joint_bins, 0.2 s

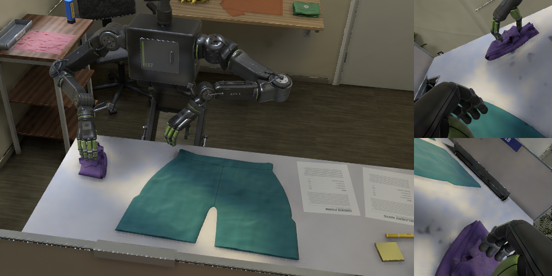R joints -2 54 -25 128 -157 46 -150, 404 -200 776, 23 11 -97, 89 38 26, 51, tips 15 14 124, 21 80 125, 4 79 125, -12 80 122, -27 82 109. L joints 65 64 -73 135 69 -58 16, 360 141 885, 0 1 -100, -58 81 0, 49, tips 15 -15 124, 21 -79 125, 4 -79 125, -12 -79 122, -27 -81 110. Torso joints 368. Base. Camera 1849 489 2027, -79 -12 -60, -19 98 4

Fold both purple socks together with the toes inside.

134 128 126 130 133 140 129 133 128 128 128 128 128 128 128 128 128 128 128 128 128 128 128 128 128 128 128 128 128 128 131 128 128 128 128 128 128 128 128 128 128 128 128 128 128 128 128 128 128 128
